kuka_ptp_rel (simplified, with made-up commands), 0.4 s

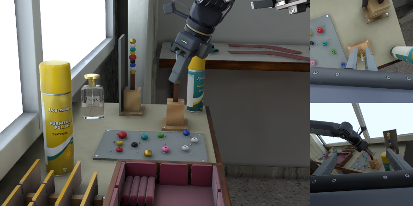R joints 76 -3 -6 140 64 93 39, 278 -302 310, 84 54 -7, 50 -82 -28, 110. L joints -18 63 32 81 109 -50 54, 531 -141 129, 36 -17 -92, -44 -90 0, 15. Torso joints 498. Camera 561 888 374, 2 -96 -29, -100 -3 2

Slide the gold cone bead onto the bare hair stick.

L: PTP_REL {A1 0.02, A2 0.16, A3 -0.09, A4 0.04, A5 -0.12, A6 0.11, A7 0.12}
L: GRIP(31.2)
